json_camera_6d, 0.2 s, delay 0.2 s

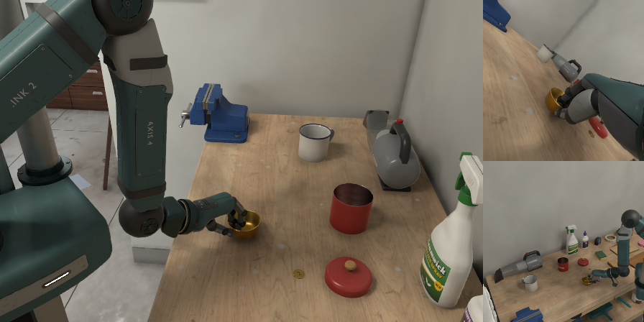R -20 144 905, 36 63 69, 75 -64 18, 0, tips 14 39 124, 24 52 126, 7 54 125. Camera 1434, 1 -85 -53
{"arm": {"position": [-0.020, 0.144, 0.905], "rotation": [-0.554, -0.450, 0.701, 0.749, -0.637, 0.184], "gripper": 0.000, "thumb": [0.014, 0.039, 0.124], "index": [0.024, 0.052, 0.126], "middle": [0.007, 0.054, 0.125]}}

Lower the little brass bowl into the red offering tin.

{"arm": {"position": [-0.017, 0.127, 0.895], "rotation": [-0.552, -0.449, 0.702, 0.750, -0.636, 0.182], "gripper": 0.000, "thumb": [0.017, 0.056, 0.117], "index": [0.021, 0.042, 0.122], "middle": [0.006, 0.045, 0.121]}}
